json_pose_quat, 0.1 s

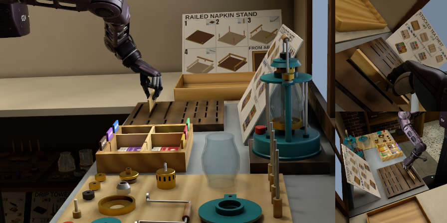R 474 44 894, -1 -10 -99, 99 -10 0, 2, tips 13 32 105, 20 46 105, 5 46 106, -8 34 51, -18 34 46. Base. Camera 504 -1656 1263, 1 97 -24, 100 -2 -6
{"arm": {"position": [0.474, 0.044, 0.894], "rotation": [0.034, 0.741, 0.669, -0.038], "gripper": 0.002, "thumb": [0.013, 0.032, 0.105], "index": [0.020, 0.046, 0.105], "middle": [0.005, 0.046, 0.106], "ring": [-0.008, 0.034, 0.051], "little": [-0.018, 0.034, 0.046]}, "base": [0.000, 0.000, 0.000]}

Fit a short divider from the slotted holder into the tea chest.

{"arm": {"position": [0.475, 0.008, 0.916], "rotation": [0.040, 0.693, 0.719, -0.035], "gripper": 0.000, "thumb": [0.014, 0.043, 0.101], "index": [0.019, 0.041, 0.103], "middle": [0.005, 0.039, 0.103], "ring": [-0.008, 0.034, 0.050], "little": [-0.018, 0.034, 0.045]}}
